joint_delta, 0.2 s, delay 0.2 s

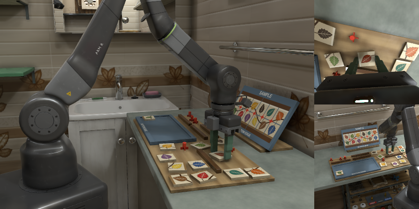R joints 22 41 89 0 50 -12, 488 -244 880, 0 0 -100, -19 -98 0, 50. Torso joints 440. Base. Camera -188 -773 1215, 62 76 -22, 77 -63 -1

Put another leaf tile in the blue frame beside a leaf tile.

R480464491500546564499 B500500500
